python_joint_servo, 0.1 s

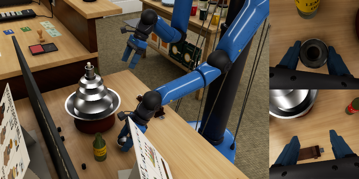R joints -15 0 128 -11 -102 -161, 482 -148 224, 46 -7 -89, -15 -99 0, 67. L joints -8 26 54 9 -52 162, 680 106 29, 47 -18 -87, -37 -93 0, 58. Torso joints 716. Base. Camera 1050 693 769, -48 -67 -57, -81 58 1
right.servo_j([-0.270, 0.000, 2.229, -0.192, -1.781, -2.802])
right.gripper.move(0.067)
left.servo_j([-0.137, 0.457, 0.949, 0.151, -0.900, 2.834])
left.gripper.move(0.058)
torso.move(0.716)
base.move(0.000, 0.000, 0.000)

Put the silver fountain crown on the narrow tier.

right.servo_j([-0.270, 0.000, 2.230, -0.192, -1.781, -2.802])
left.servo_j([-0.137, 0.445, 1.003, 0.148, -0.942, 2.841])
left.gripper.move(0.048)
